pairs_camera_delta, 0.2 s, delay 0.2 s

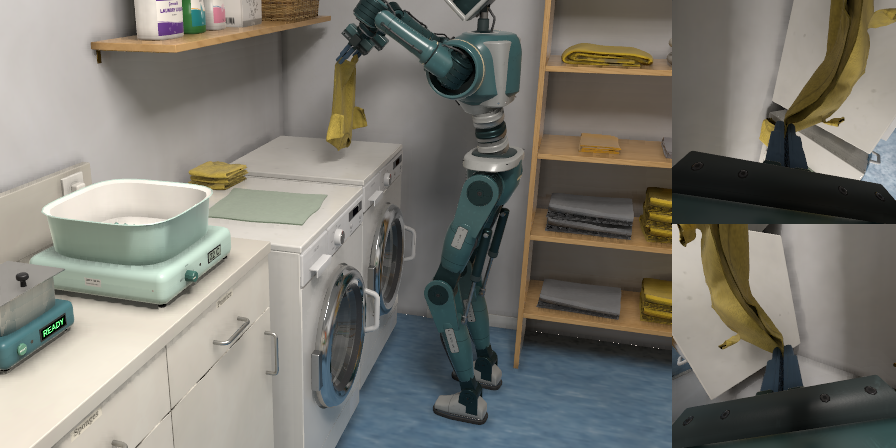R 79 -637 2829, -63 65 43, -72 -70 -1, 2. L 16 -580 2648, -64 64 42, 71 70 2, 3. Base. Camera 703, 0 -95 -32

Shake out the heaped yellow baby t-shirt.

R: position x=-48 y=+9 z=-10 rotation rx=+4.5 ry=-3.3 rz=+7.1 grip=-2 | L: position x=-48 y=+16 z=-9 rotation rx=+4.3 ry=-3.0 rz=+7.0 grip=-3 | base forward=+0 left=+0 turn_left=+0.0
